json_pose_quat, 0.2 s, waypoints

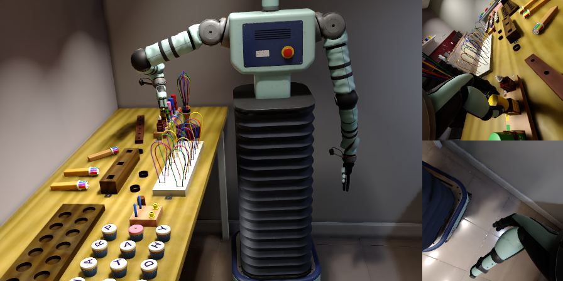R 56 -335 555, -67 24 -70, 64 -27 -71, 81, tips 13 -10 103, 18 89 104, 3 90 105. L 176 494 923, 1 0 -100, 92 40 0, 18, tips 13 -23 104, 20 -53 105, 5 -53 105. Base. Camera -1878 158 1588, 93 5 -37, 3 -100 -6
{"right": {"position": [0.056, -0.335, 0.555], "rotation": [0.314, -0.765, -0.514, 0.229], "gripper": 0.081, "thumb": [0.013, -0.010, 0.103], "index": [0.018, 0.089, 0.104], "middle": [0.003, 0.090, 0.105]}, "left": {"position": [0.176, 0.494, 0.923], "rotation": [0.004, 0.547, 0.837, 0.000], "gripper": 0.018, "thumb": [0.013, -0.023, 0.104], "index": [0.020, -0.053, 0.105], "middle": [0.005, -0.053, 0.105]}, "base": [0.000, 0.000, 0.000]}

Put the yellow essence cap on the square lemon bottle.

{"right": {"rotation": [0.313, -0.765, -0.515, 0.228]}, "left": {"position": [0.177, 0.493, 0.922], "rotation": [0.004, 0.724, 0.690, -0.001], "gripper": 0.003, "thumb": [0.013, -0.037, 0.100], "index": [0.019, -0.046, 0.103], "middle": [0.005, -0.047, 0.102]}}
